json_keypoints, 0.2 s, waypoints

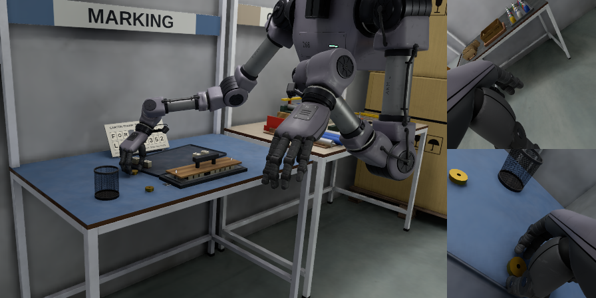R 492 -490 20, 0 0 -100, 87 50 0, 35, tips 15 22 124, 23 71 125, 5 72 125, -11 40 66, -27 38 59. L 380 331 260, 1 0 -100, -91 -42 -1, 96, tips 15 12 123, 26 -105 124, 5 -106 125, -16 -106 122, -40 -102 103. Base. Camera 812 952 501, -41 -87 -26, -91 41 5
{"right": {"points": [491.9, -489.6, 139.7, 468.2, -503.5, 19.7, 515.4, -476.2, 19.7], "thumb": [15.2, 22.1, 124.0], "index": [22.7, 71.5, 125.4], "middle": [5.0, 71.9, 124.9], "ring": [-11.3, 39.8, 65.9], "little": [-27.1, 37.8, 59.2]}, "left": {"points": [379.5, 330.3, 380.4, 327.6, 306.1, 260.0, 432.7, 355.1, 260.7], "thumb": [15.0, 12.0, 123.1], "index": [25.9, -105.4, 124.4], "middle": [5.0, -106.2, 125.3], "ring": [-16.1, -106.3, 121.7], "little": [-39.7, -102.0, 103.2]}, "base": [0.0, 0.0, 0.000]}

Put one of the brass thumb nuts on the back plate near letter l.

{"right": {"points": [492.1, -490.3, 136.8, 473.7, -501.5, 16.8, 510.8, -480.2, 16.8], "thumb": [15.2, 27.7, 124.1], "index": [22.2, 66.3, 125.4], "middle": [5.0, 65.9, 124.9], "ring": [-11.3, 39.8, 66.0], "little": [-27.3, 37.7, 58.6]}, "left": {"points": [379.3, 330.2, 380.3, 327.4, 306.0, 260.0, 432.5, 355.0, 260.6], "thumb": [15.0, 11.9, 123.1]}, "base": [-0.1, -0.1, 0.000]}
